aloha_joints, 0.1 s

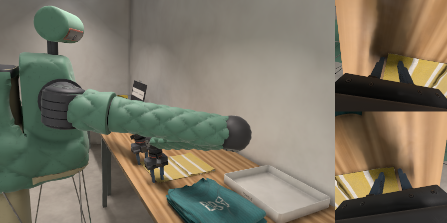R joints 85 30 -116 128 61 -73 15, 515 -15 15, 12 0 -99, -99 -1 -12, 37. L joints 48 56 -76 134 51 -88 -15, 514 200 15, 12 0 -99, 99 0 12, 37. Torso joints 692. Base. Camera 29 -1081 644, 43 87 -23, 90 -43 5
[0.840, 0.984, -1.334, 2.341, 0.899, -1.535, -0.256, 0.34, 1.481, 0.515, -2.022, 2.231, 1.056, -1.267, 0.261, 0.34, 0.692, 0.000, 0.000, 0.000]

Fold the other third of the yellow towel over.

[0.838, 0.981, -1.335, 2.335, 0.898, -1.531, -0.258, 0.29, 1.478, 0.513, -2.023, 2.223, 1.056, -1.264, 0.256, 0.29, 0.692, 0.000, 0.000, 0.000]
